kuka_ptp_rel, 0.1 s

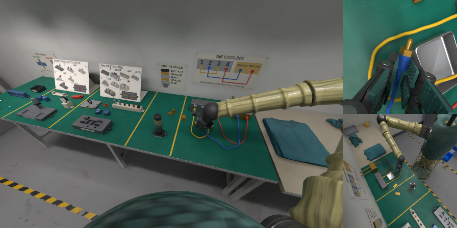R joints 121 55 43 131 -116 -58 47, 632 -246 77, 39 -1 -92, 54 -81 24, 15. Torso joints 619. Base. Camera 133 -9 673, 73 -7 -68, -9 -100 0

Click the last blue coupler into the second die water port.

PTP_REL {A1 -1.30, A2 0.15, A3 1.67, A4 -2.40, A5 1.68, A6 -0.46, A7 3.88}
GRIP(0.0)
